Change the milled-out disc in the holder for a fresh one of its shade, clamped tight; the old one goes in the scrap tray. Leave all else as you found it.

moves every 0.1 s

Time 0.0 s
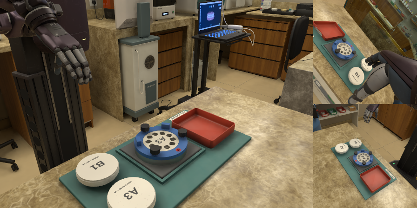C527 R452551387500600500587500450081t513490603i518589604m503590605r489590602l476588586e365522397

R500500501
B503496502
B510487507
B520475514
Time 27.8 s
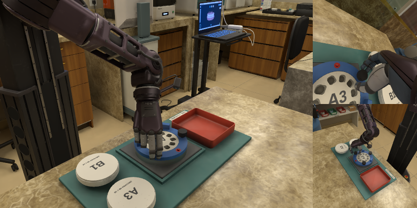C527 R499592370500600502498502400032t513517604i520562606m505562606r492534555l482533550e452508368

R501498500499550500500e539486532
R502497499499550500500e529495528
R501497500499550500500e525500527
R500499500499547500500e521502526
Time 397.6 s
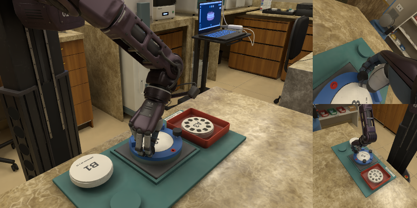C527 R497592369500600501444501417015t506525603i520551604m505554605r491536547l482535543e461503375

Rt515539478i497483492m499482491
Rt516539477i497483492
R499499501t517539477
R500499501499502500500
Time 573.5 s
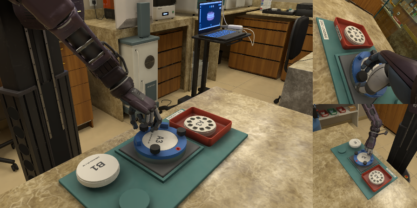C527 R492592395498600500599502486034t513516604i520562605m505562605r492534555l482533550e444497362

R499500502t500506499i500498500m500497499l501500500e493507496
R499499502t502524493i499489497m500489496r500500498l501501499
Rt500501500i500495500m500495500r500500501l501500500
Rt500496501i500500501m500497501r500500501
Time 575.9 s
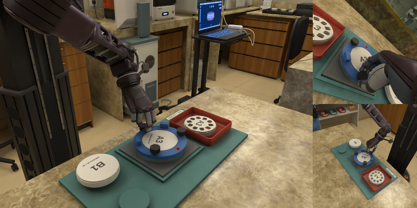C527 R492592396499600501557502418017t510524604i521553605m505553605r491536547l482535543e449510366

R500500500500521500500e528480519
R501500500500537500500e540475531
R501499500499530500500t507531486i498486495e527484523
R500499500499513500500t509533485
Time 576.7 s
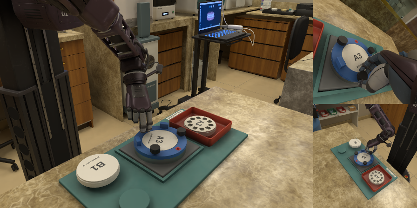C527 R492592395499600501520502402016t509524604i520553605m504553604r491536547l482535543e461503375

R501500499500531500500t511528488e516492517
R501499500500535500500m500489495e516494518
R501499500500521500500i498489496
Rt511527489i498490496
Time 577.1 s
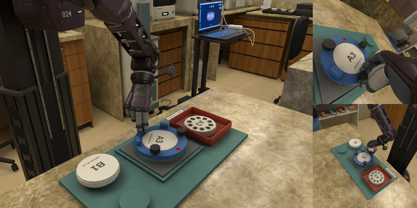C527 R492592395500600502484502401017t509524604i520552604m505554605r491536547l482535543e466501381

hold
Rt512526489i498491497
R500500500500496500500t509520493i498493498m500491497
R500500500500478500500t503507498i499498499m500497499
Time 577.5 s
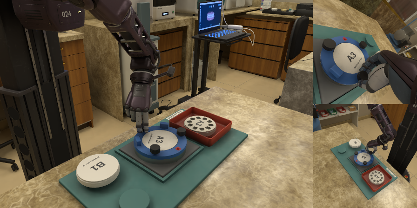C527 R492592395500600502490502401017t509524604i520552605m505554605r491536547l482535543e466501381

R500500500500458500500t500499500i500501500m500501500e497485497
R500500501500447501500t499497500i500503500m500503500e487488485
R500500502500444501500t498497500i501505500m500506500e470504468
R499500502500444500500t500493499i500508500m500509500r500499504l501498502
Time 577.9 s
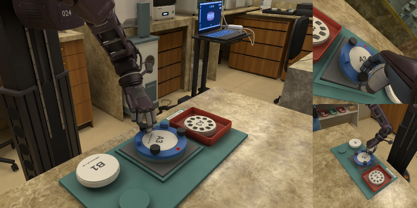C527 R493592395498600501559502419026t509519604i520557605m505558605r491536547l482535543e460499374

R498500502500444500500t502494500m500506500r500499503l500499502
R498500503500444500500t503497501i500504501r500498506l500499503
R498499503500448500500t502500501r500499504l500499502
R498499501500466499500r500500503l501498503
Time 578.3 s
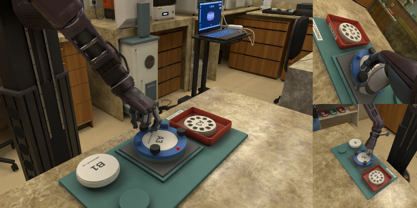C527 R492592395498600499598502479035t512515605i520562605m505563605r492534553l482533546e447497364

R498499501500485499500t501501500r500500502l501499503
Rt501501500i500501500r500500502
hold
Rr500500501l500500501
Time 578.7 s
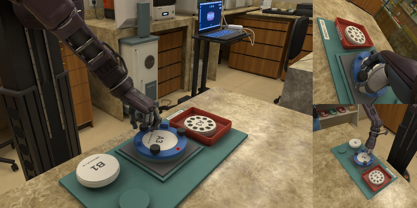C527 R492592396498600499599501486035t512516605i520563606m505563605r492534555l482533549e444497362

Rl500500501
Rt500506500i500493500m500495501e495504497
Rt500511500i500488500m500489501
R501499500t500504500i500496500m500496500
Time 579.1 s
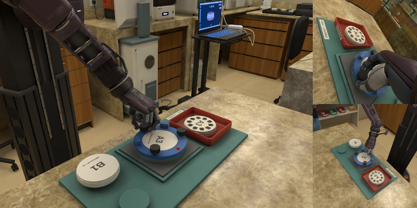C527 R492592395499600500599501486021t512522605i521555606m505556606r492534555l482533550e443498362

Rt501516496i499492498m500493497r500500499l500500499e497501498
Rt504534484i497483493m500485492r500500497l500500498
R500500501t508548467i496474487m499477487l501500498
Rt508547466i496474487m499477487l501501498
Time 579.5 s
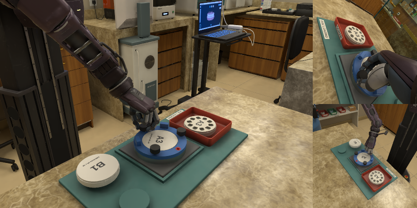C527 R492592395498600500599501486016t513526604i520554605m505554604r492534553l482533548e442499361

Rt508547466i496473487m498477487r500500498l501501498
Rt508546467r500500498
Rt508543471i497475488m500479489r500500498l500500498
R501499500500502500500t507539477i497479491m499482492r500500498l500500498
R502499500500512500500t505534482i498482493m500485494r500500498e495511498
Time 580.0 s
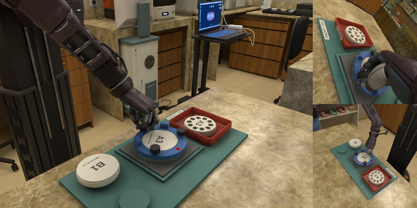C527 R492592396498600500599502484016t511525604i516554605m501553604r492534550l482533545e442499361

R502499499500524500500t505530486i500484494m502488495r500500498l500500498e492525497
R501499498500530500500t505529488m503490496r500501498l500501499e493531499
R501500499500529500500t505526490i499488496m500490496l500501499e498527502
R501500499499518500500t507524491i498491497m500490496
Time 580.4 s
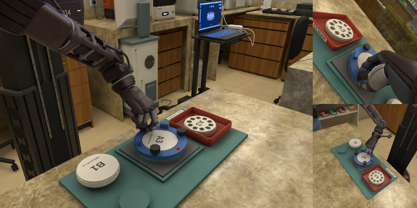C527 R492592396498600501586502448016t506524604i521551605m505554605r492535548l482534543e440509361

R500499499499508500500t510522492i498493497m500491496r500501499l500501499
Ri498493498
Rt512525491i498491497m499489495
Rt512529488i497488496m499487494r499501499
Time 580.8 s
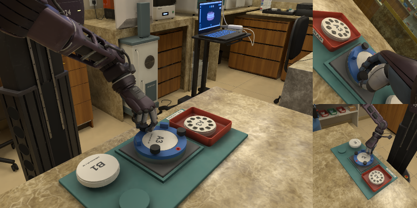C527 R492592396498600500584502446016t508524604i521552605m506555604r492535547l482535543e441511361

R501499499500512500500t513531486i497487495m499486494
R501500499500532500500e520506512
R501500499500536500500t513531486e530496517
R501499499499522500500
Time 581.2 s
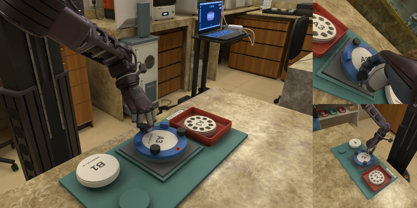C527 R492592395499600501560502420015t507525604i521552605m506553604r491536547l482535542e447511365

Rt515530487
R501499500t516529488i496488496m499489495
Rt517528488i496489496
R501499501500504500500t517526489m499491496e506494503
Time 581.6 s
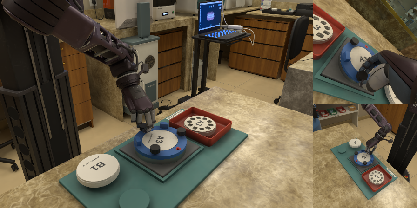C527 R492592395499600501557502418016t507525604i520553605m506553604r491536547l482535542e449511366

R501500501500522500500t517526490i498489496e528481519
R502499500500537500500t517525490e540473530
R502499500499530500500e528482523
R503499500499514500500
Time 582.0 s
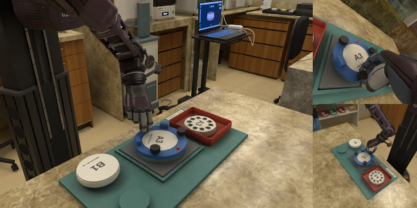C527 R492592395499600501524501403016t509524604i521552605m505554604r491536547l482535542e460504375

Rt516526489
R501499499t516528488i497488495m499489495
hold
R502499499500512500500e507495507
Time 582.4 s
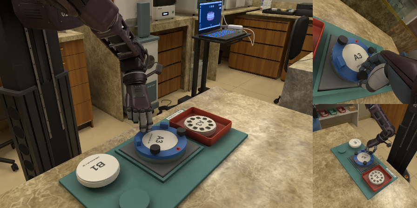C527 R492592395499600502521502402016t509524604i521552605m504553604r491536547l482535542e461504375

R501499499500533500500t516529487e516492517
R502499499500537499500t517530486i496486495e517493519
R504499500499522499500m500493497
hold
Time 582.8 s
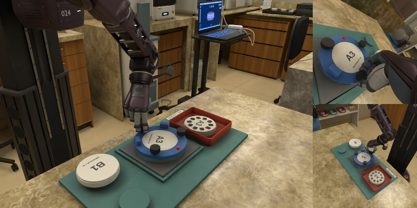C527 R492592395500600502485501401015t508525604i521553605m504551603r491536547l482535542e466501381

R504499499500502500500
Rt518528487
Rt517527488m500493497
R504499499500497499500t514521493i497489496m500495498
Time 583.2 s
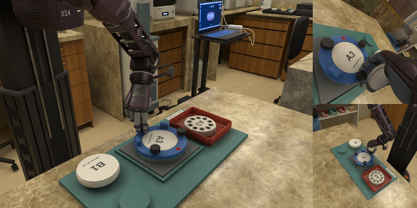C527 R492592395499600502486502401015t507525604i521553605m504551603r491536547l482535542e466501381

R504499499500479499500t505507499i499496499m500498500
R504499500499459500500t500499500i500501500m500501500e498484498
R503500501500448500500t500497500i501503500m500503500e487489485
R502500502500445500500t500497499i501506500m500505500e470504468
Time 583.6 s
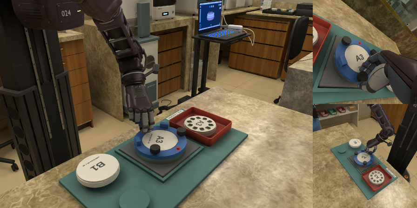C527 R493592395498600501542502409021t507521604i521555605m504554604r491536547l482535542e464498378

R499500501500445500500t503493499i500509500m501511500r500499504l500499503
R498500501500445500500t505493500i499507500m501511501r500499503
R498498503500444500500t505496500m501505501r500498506l501498505
R498499503500448500500t503500501r500500503l500499502
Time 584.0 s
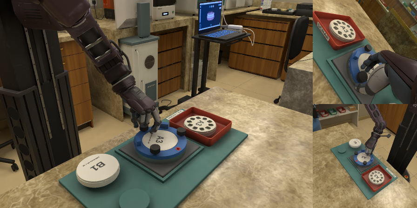C527 R492592396498600500594502467036t512514604i520562605m505564605r491534552l482533547e451497366

R498499501500467499500r500500503l501498503
R499499500500487499500r500500502
hold
Rr500500502l500500501
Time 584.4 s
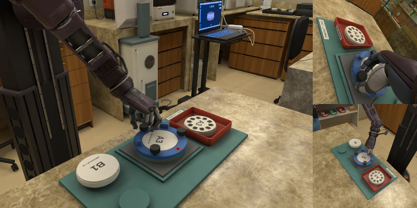C527 R492592395499600499599501486034t513516605i520563605m505563605r491534554l482532549e444497362

hold
R499496501t500499500i500501501m500501501r500500501e493502496
R499488500i500501501l500501501e487498493
R502482494i500501500m500501500e484493492
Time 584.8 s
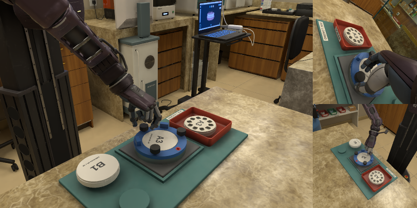C527 R492589395499600499599501486036t513515605i520564606m505564606r491534555l482532550e442497361

R506478483e478490490
R509483471500501500500e474495489
R512491462e475503490
R512498461e479508492
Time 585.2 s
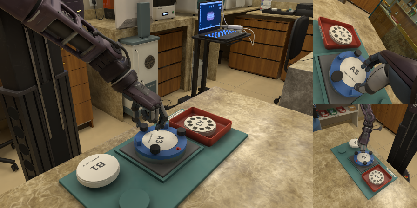C527 R496583382499600500599501485036t513515605i520564605m505564605r491534555l482533550e432495357

R511501465e486510495
R509503473500501500500e492508497
R507501481e495507498
R503501489e497505499
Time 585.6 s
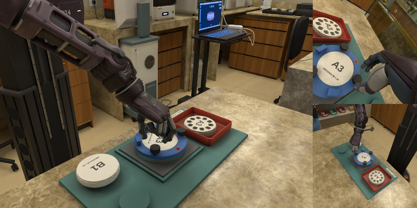C527 R500584371498600500599502484036t513515605i520564605m505564605r491534555l482533550e428498355

R501500495e497502499
Re497502499
hold
hold
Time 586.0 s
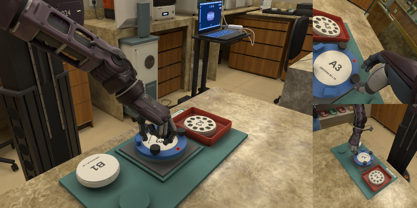C527 R500584370498600500599501484036t513515605i520564605m505564605r491534555l482533550e428499355

R499508502
R499516502e498517500
R500519502e497522500
R500516501e496518500
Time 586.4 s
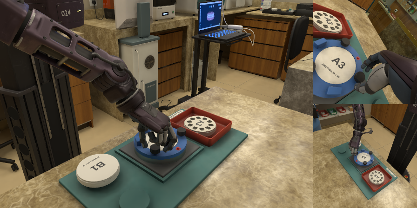C527 R500591370498600500599502484036t513515605i520564605m505564605r491534555l482533550e427505355

R499509501e497510500
Re499503500
hold
hold
R500499503t500507500i500494500m500494500
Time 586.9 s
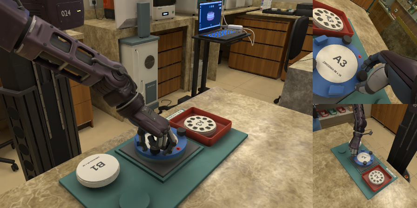C527 R500592370498600500599501484036t513515605i520564605m505564605r491534555l482533550e427507355

R501499503t500512500i500488500m500488500
Rt500509500i500491500m500491500
Rt501514496i499493498m500494498r500500499l501500499
Rt504532486i498488495m499489494r500500498l501500498
